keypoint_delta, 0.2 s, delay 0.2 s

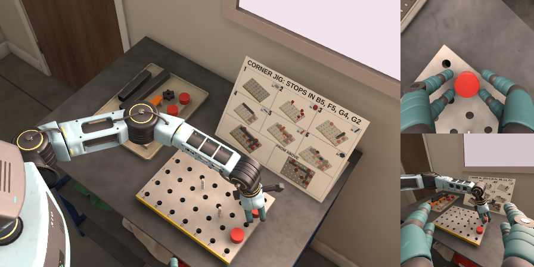R 13 872 277, 16 15 98, 99 2 -16, 112, tips 19 -66 131, 19 66 131, -19 66 131, -19 -66 131. L 169 1139 553, 23 97 2, 5 1 -100, 43, tips 19 29 131, 19 -30 131, -19 -29 131, -19 28 131. Base. Camera 1192, 0 81 59, 100 0 0

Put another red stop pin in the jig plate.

R500500500500500499500500499 L480461527504499511493499501t500500500i500500500m500498500r500502500
